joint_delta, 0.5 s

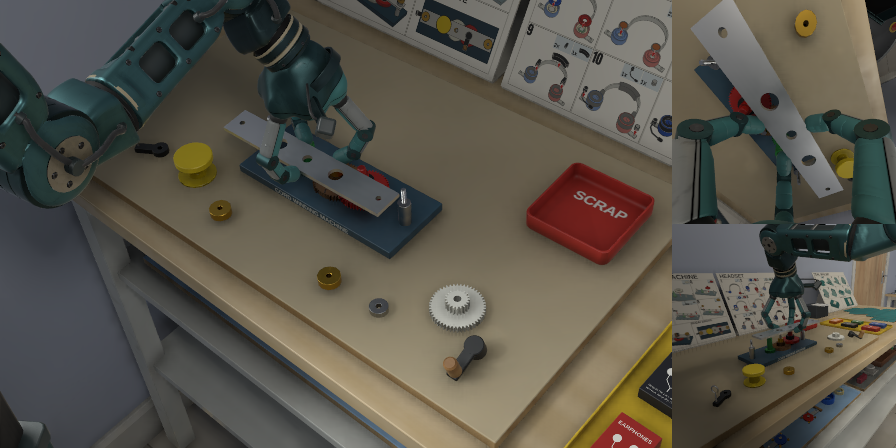R joints 27 11 88 -37 -83 -113, 402 -237 96, 0 -1 -100, 7 100 -1, 49, tips 0 -32 142, 30 17 143, -27 15 142. Torso joints 813. Base. Camera -441 -454 894, 67 16 -72, 13 -99 -9

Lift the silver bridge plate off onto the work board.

R483384508484576579485t500502499i494496498m504498498 B500500500
